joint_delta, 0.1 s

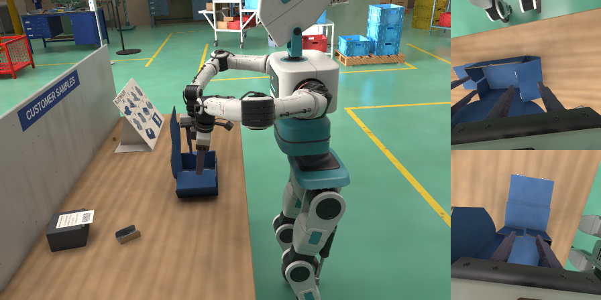R joints 94 27 -104 97 92 -78 -20, 457 -99 91, 0 0 -100, -100 1 0, 56. L joints 108 48 -111 117 92 -62 67, 446 145 147, 19 -21 -96, 4 98 -21, 64. Torso joints 389. Base. Camera 370 1442 820, -2 -90 -43, -100 5 -6

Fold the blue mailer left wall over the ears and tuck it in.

R492492498494496506504501 L455575524437603530332500 B500500500
